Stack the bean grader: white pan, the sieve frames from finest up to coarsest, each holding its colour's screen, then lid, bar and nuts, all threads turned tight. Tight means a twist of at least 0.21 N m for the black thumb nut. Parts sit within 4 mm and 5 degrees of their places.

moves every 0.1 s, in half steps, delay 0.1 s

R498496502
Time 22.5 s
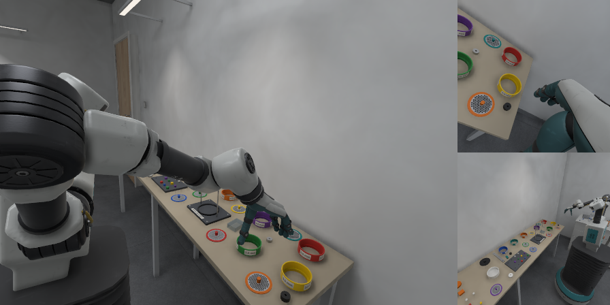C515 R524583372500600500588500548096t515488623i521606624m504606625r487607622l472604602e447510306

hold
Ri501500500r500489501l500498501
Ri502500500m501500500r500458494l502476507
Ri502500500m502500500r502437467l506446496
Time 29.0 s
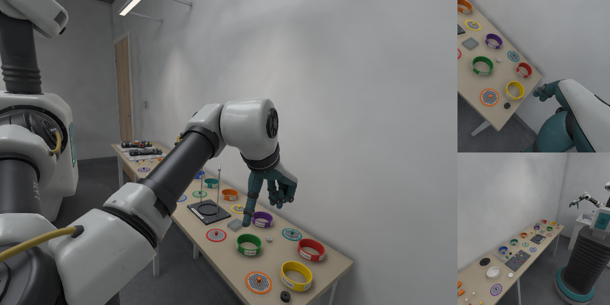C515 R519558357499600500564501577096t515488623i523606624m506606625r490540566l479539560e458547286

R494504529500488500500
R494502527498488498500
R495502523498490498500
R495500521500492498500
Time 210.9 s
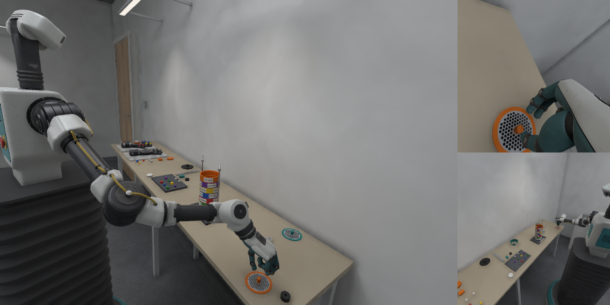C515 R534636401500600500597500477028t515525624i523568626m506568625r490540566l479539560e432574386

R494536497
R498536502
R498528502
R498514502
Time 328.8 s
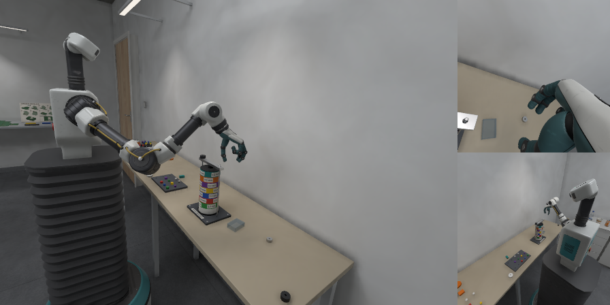C515 R508565471500600500596500527046t515517624i524577625m506577625r490541566l479539559e422566453

B513439483
B513440483
B512441484
B512442484
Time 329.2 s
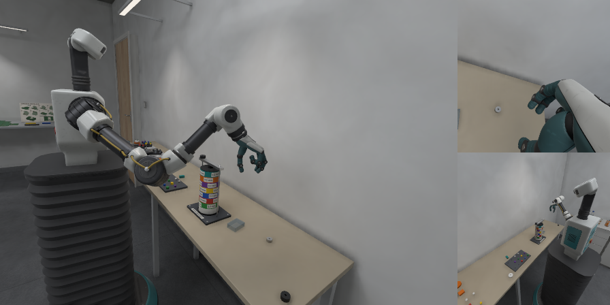C515 R524565442500600500598500522046t515517624i524577625m506577625r490541566l479539559e437566428

B512444485
B512446485
B511449486
B510452487
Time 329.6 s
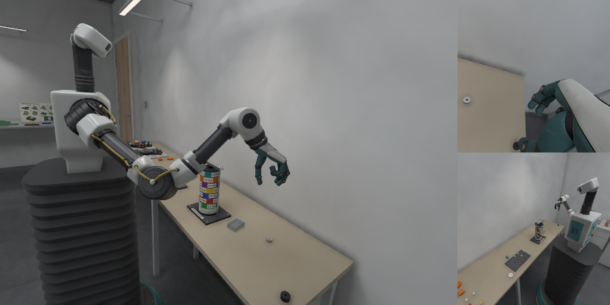C515 R537565415500600500598500518046t515517624i524577625m506577625r490541566l479539559e450566404

B509456488
B508461489
B507466491
B506471492
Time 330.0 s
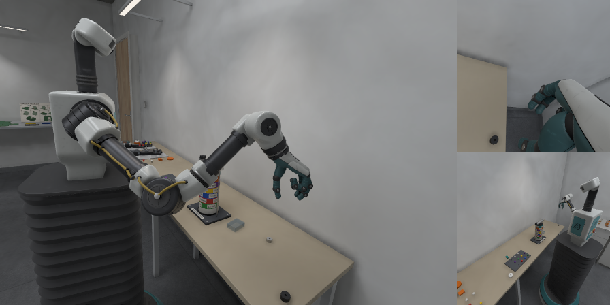C515 R547565391500600500599500514046t515517624i524577625m506577625r490541566l479539559e461566382

B506475493
B505481495
B503487497
B501493498
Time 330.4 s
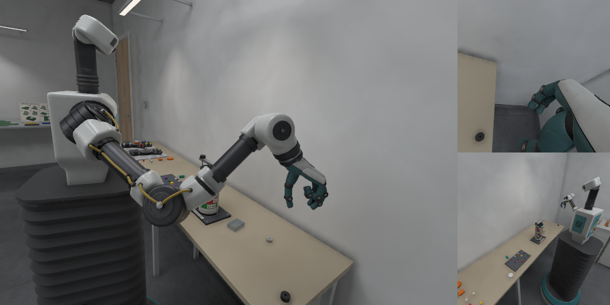C515 R551565381500600500599500512046t515517624i524577625m506577625r490541566l479539559e465566373

hold
hold
hold
hold
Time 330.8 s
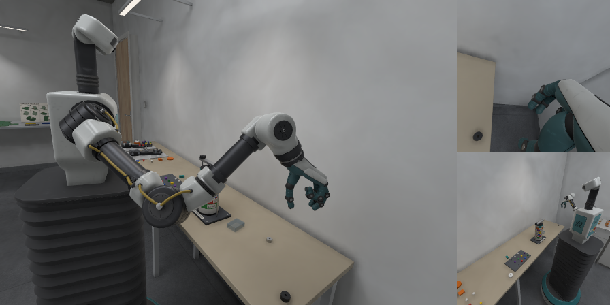C515 R551564381500600500599500512046t515517624i524577625m506577625r490541566l479539559e465566372

hold
hold
hold
hold
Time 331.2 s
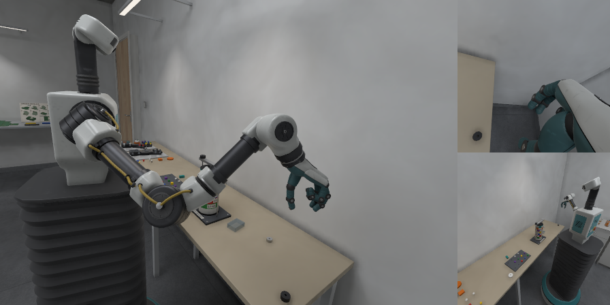C515 R551565381500600500599500512046t515517624i524577625m506577625r490541566l479539559e465566372

hold
hold
R497520504500496500500
R499548506500492500500
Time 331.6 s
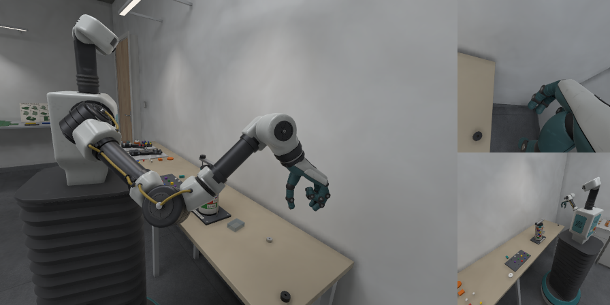C515 R551565381500600500599500512046t515517624i524577625m506577625r490541566l479539559e465566372

R499580508500488500500
R499598510500486500500
R498606512500484500500
R500608512500482498500
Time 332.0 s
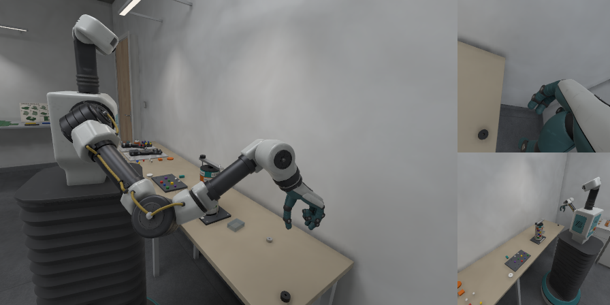C515 R552586383499600500597501523046t515517624i524577625m506577625r490541566l479539559e458573369

R500610512500482498500
R498610512500484500500
R498608512500484500500
R500610512500484498500
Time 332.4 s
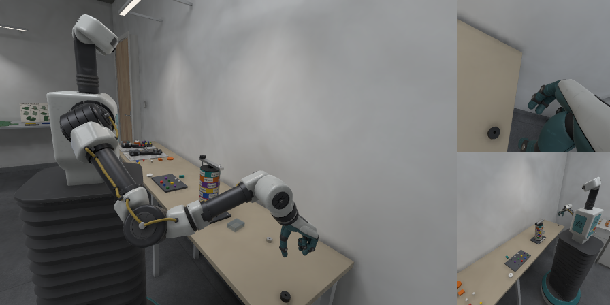C515 R552609385499600500594501535046t515517624i524577625m506577625r490541566l479539559e453580372

R500608512500484498500
R499602510498486500500
R497584508498490500500
R497562506
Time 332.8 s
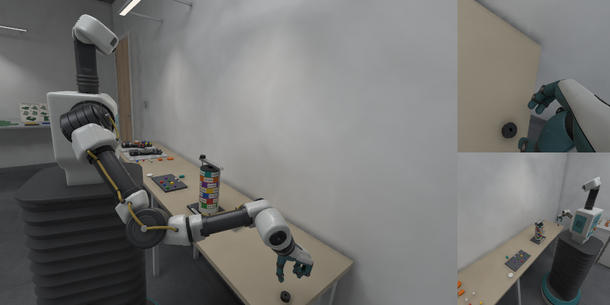C515 R552629387499600500590501543046t515517624i524577625m506577625r490541566l479539559e452584376

R498530502
hold
hold
hold
hold
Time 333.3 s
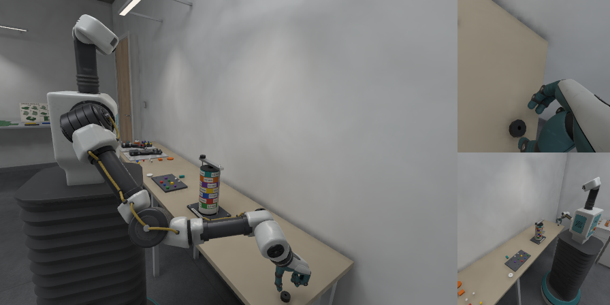C515 R553636387500600500590500544046t515517624i524577625m506577625r490541566l479539559e452585379

hold
hold
R498494500
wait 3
R497508504t500503500i500499500m500499500
R497522504t501507500i500497500m500497500r500500498l500500499
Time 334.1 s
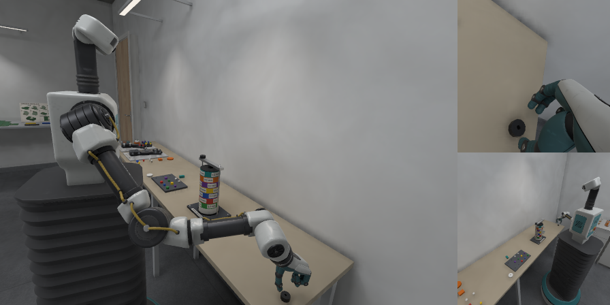C515 R553636387500600500590500544046t515517624i524577625m506577625r490541566l479539559e452585379

R497534504t500502500i500499500m500499500r500499500l501500500
R498538502t500498500
R498534502l500500501
R498522502
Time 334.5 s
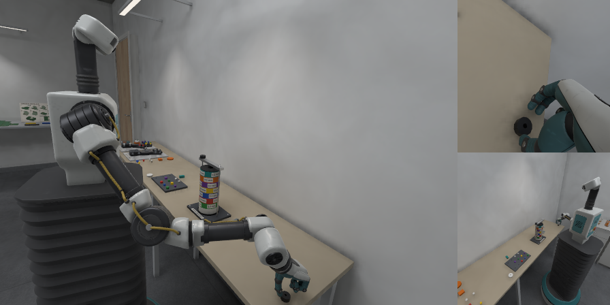C515 R553643387500600500590500544042t515519624i524576625m506576625r490540566l479539559e453585382

R496508501
R496500501
hold
hold
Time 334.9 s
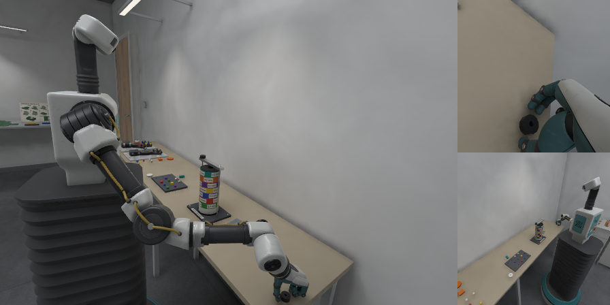C515 R553646387500600500590500544044t515517624i524576625m506576625r490540566l478539560e453585383

Rt500512500i500489500m500489500
hold
Rt500511500i500488500m500488500
Rt500502500i500499500m500499500
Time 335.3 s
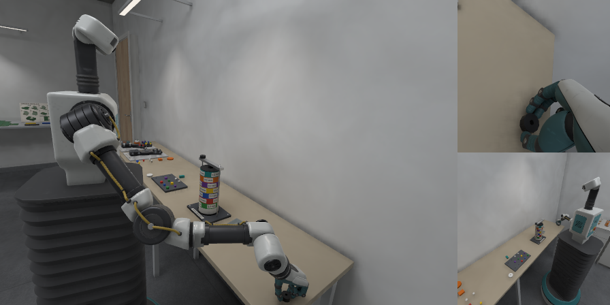C515 R553646387500600500590500544025t515527624i524567625m506567625r490540566l478539560e453585383

Rt501510497i499496499m500496498r500501498l501500498
Rt502520493i498493497m500493496r500500497
Rt502523492i498489496m500490495r500500497l501500497
Rt502522492i498487496m500488495r500500497
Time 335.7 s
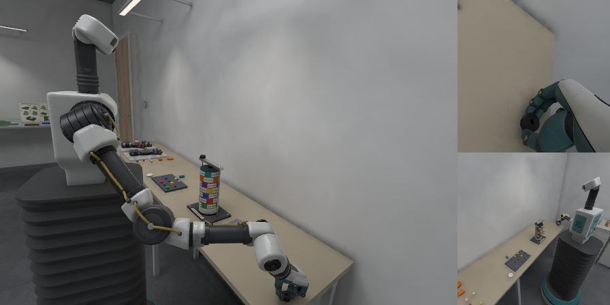C515 R553646387500600500590500544021t515530623i524566625m506566625r490540564l479539558e453585383

Rt502521493r500500497l501500497
R498494502r500500497
R498482502m499488496r500500497l500500498
R498462502t502522492r500500497l500500498
